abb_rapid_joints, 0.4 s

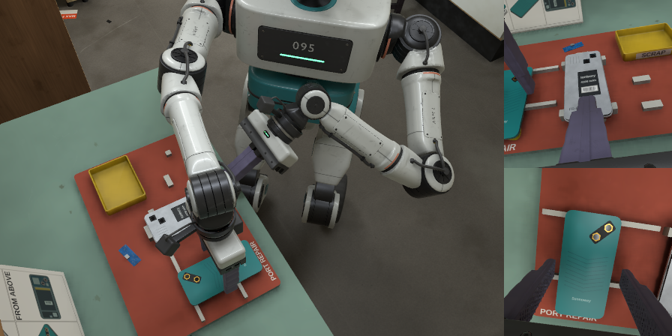R joints 104 -3 -98 28 -76 98 79, 616 -68 49, 1 0 -100, -74 -67 -1, 86. L joints 66 16 -62 122 -140 80 43, 459 -111 68, 56 -60 -57, -74 -68 0, 0. Torso joints 201. Camera 931 59 870, -55 -12 -83, -23 97 1
T_ROB_R: MoveAbsJ [104.3,-3.3,-98.3,27.7,-75.7,98.0,78.7], vmax, fine, tool0;
T_ROB_R: g_MoveTo 86.1;
T_ROB_L: MoveAbsJ [66.2,15.6,-61.6,121.9,-140.0,80.0,42.6], vmax, fine, tool0;
T_ROB_L: g_MoveTo 0.0;
Set_torso [200.9];

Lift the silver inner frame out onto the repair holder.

T_ROB_R: MoveAbsJ [107.3,12.2,-97.3,53.9,-74.6,96.7,89.3], vmax, fine, tool0;
T_ROB_R: g_MoveTo 90.1;
T_ROB_L: g_MoveTo 0.2;
